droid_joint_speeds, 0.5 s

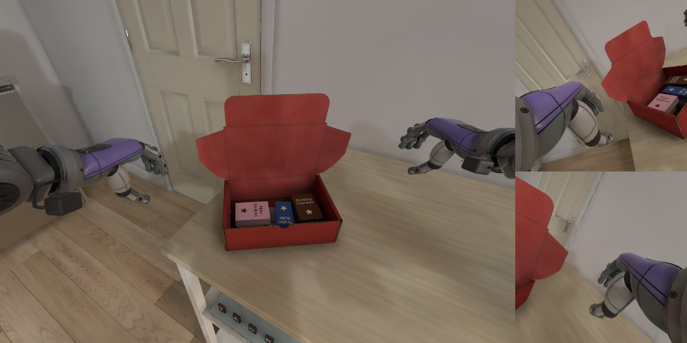R joints 87 63 -45 107 47 -44 40, 648 -255 938, 46 19 -87, 87 10 49, 45, tips 15 17 125, 21 77 125, 4 77 125, -12 77 122. L joints 44 59 5 136 49 -69 32, 503 253 926, 37 -14 -92, -91 15 -39, 45, tips 15 -17 125, 21 -77 125, 4 -77 125, -13 -77 122. Torso joints 301. Base. Camera 205 12 1197, 80 11 -60, 13 -99 0

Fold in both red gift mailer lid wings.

[0.21, -0.34, -0.12, -0.40, 0.53, 0.30, -0.78, 0.53, 0.000, 0.000, 0.000, 0.000, 0.000, 0.000, 0.000, 0.000, 0.000, 0.000, 0.000, 0.000, 0.52, -0.42, -0.52, -0.27, -0.84, -0.01, 0.28, 0.53, 0.000, 0.000, 0.000, 0.000, 0.000, 0.000, 0.000, 0.000, 0.000, 0.000, 0.000, 0.000, 0.000, 0.000, 0.000, 0.000]
